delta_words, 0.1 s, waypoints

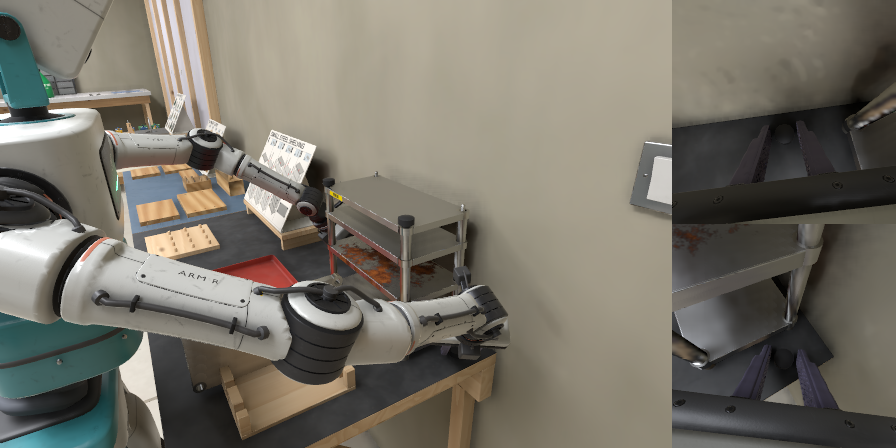R 221 564 665, 9 79 61, 99 0 -15, 40. L 44 563 1079, 50 82 27, 47 0 -88, 39. Base. Camera 582, -2 38 92, 100 5 0

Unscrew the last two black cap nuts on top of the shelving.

R up 6 cw 1 L up 4 tipaway 0 B500500500
